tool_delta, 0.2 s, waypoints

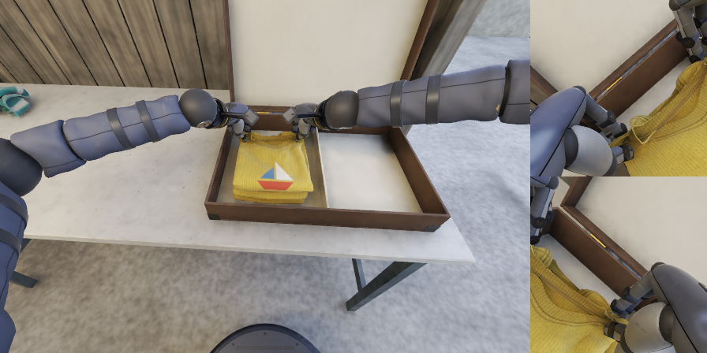R 93 402 513, -13 97 20, -19 -22 96, 3, tips 16 35 124, 22 53 127, 7 54 128, -13 47 122, -28 49 109. L -58 403 515, 15 97 19, -29 22 -93, 2, tips 16 -35 125, 22 -52 126, 8 -52 127, -12 -48 122, -28 -49 109. Base. Head 0 49. Camera 484, 0 75 66, 100 0 0

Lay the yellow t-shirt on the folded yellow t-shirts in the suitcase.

R499502509501500500497t504542477i496473487m497485491r500501500l500500500 L498498510499501500498t504458477i496527486m497514492r500499500l500500500 B500500501
